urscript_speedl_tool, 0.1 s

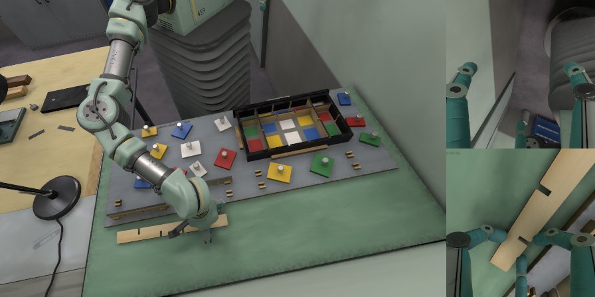R -120 676 148, -1 100 0, -17 0 99, 41, tips 0 -32 133, 22 16 131, -22 15 131. L 139 326 816, 16 91 37, -56 39 -73, 142, tips 0 82 147, 71 -41 147, -71 -41 147. Base. Camera 679, -9 85 52, 99 11 0

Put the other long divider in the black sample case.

speedl(in_tool([0.000, 0.000, 0.000, 0.00, 0.00, 0.00]), a=5) # right
rq_move(173) # right
set_thumb([0.000, -0.024, 0.024]) # right
set_index([0.010, 0.011, 0.001]) # right
set_middle([-0.021, 0.000, 0.001]) # right
speedl(in_tool([0.000, 0.000, 0.000, 0.00, 0.00, 0.00]), a=5) # left
rq_move(0) # left
set_thumb([0.000, 0.000, 0.000]) # left
set_index([0.000, 0.000, 0.000]) # left
set_middle([0.000, 0.000, 0.000]) # left
set_base([0.000, 0.000, 0.00])
